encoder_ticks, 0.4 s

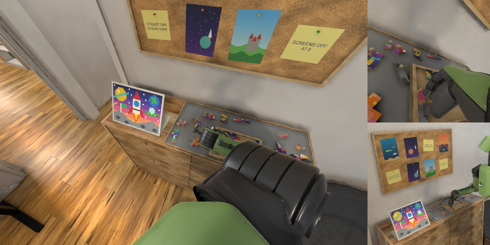R joints -26 42 127 -107 108, 271 -410 62, 1 -3 -100, -1 -100 3, 17, tips 15 31 124, 24 62 125, 6 63 125, -10 40 66. Torso joints 908. Base. Head -40 52. Camera 106 -48 706, 47 -39 -79, -64 -77 0
1757,2526,3492,831,3273,17,15,31,124,24,62,125,6,63,125,-10,40,66,908,0,0,2048,1594,2640

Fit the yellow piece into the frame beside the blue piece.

2000,2492,3245,759,3277,18,15,30,124,24,63,125,6,64,125,-10,40,66,908,0,0,2048,1594,2640
